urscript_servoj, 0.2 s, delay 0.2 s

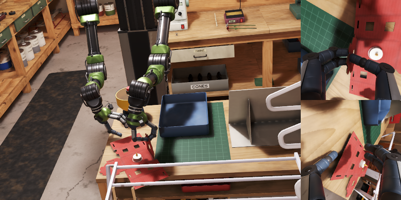R joints -14 25 81 11 -100 -63, 621 39 55, 14 77 -62, 11 61 79, 60, tips 0 -39 145, 12 38 147, -12 38 147. L joints -4 43 60 14 -79 118, 760 200 86, 8 35 -93, 49 -83 -27, 0, tips 0 4 127, 12 -10 128, -12 -7 130. Torso joints 630. Base. Camera 2152 609 1078, -85 -23 -48, -19 97 -13
servoj([-0.2473, 0.4282, 1.4093, 0.1924, -1.7472, -1.0994]) # right
rq_move(134) # right
set_thumb([0.000, -0.039, 0.145]) # right
set_index([0.012, 0.038, 0.147]) # right
set_middle([-0.012, 0.038, 0.147]) # right
servoj([-0.0672, 0.7500, 1.0519, 0.2407, -1.3856, 2.0578]) # left
rq_move(255) # left
set_thumb([0.000, 0.004, 0.127]) # left
set_index([0.012, -0.010, 0.128]) # left
set_middle([-0.012, -0.007, 0.130]) # left
set_torso([0.630])
set_base([0.000, 0.000, 0.0000])

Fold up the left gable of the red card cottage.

servoj([-0.2949, 0.4225, 1.3932, 0.1707, -1.6920, -0.9146]) # right
set_thumb([0.000, -0.040, 0.145]) # right
servoj([-0.0665, 0.8051, 0.9590, 0.2539, -1.3657, 2.0649]) # left
set_thumb([0.000, -0.006, 0.121]) # left
set_index([0.012, -0.002, 0.122]) # left
set_middle([-0.012, 0.005, 0.122]) # left
set_base([0.000, 0.000, -0.0002])
